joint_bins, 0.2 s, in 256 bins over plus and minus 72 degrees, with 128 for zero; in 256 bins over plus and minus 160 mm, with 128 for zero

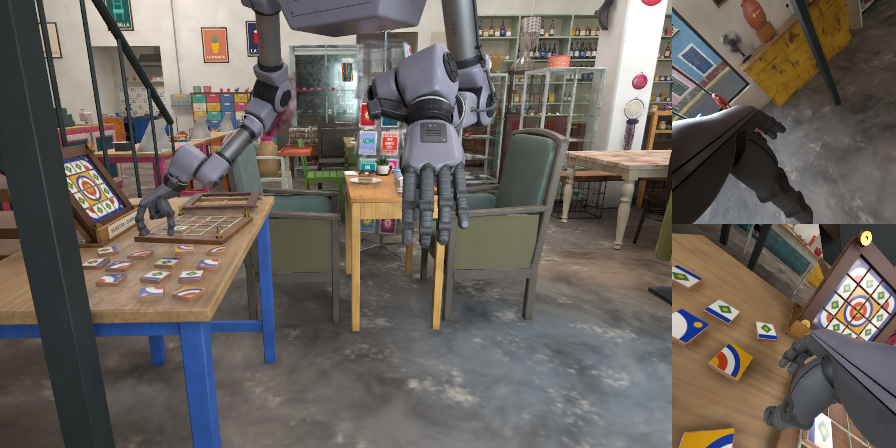R joints -36 26 88 -23 -42 92, 208 -513 827, 0 0 -100, 53 -85 0, 58, tips 15 10 124, 24 83 125, 5 83 125, -11 40 65, -27 38 59. L joints -33 -1 133 -19 -67 32, 280 320 1005, 0 0 -100, -86 -50 0, 96, tips 15 12 123, 26 -105 124, 5 -106 125, -16 -106 122, -40 -102 103. Torso joints 640. Base. Camera 783 589 1162, -75 -61 -27, -63 78 -1

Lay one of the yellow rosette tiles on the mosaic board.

140 121 123 127 125 118 153 128 128 128 128 128 128 128 128 128 128 128 128 128 128 128 128 128 128 128 128 128 255 128 128 128 128 128 128 128 128 128 128 128 128 128 128 128 128 128 128 128
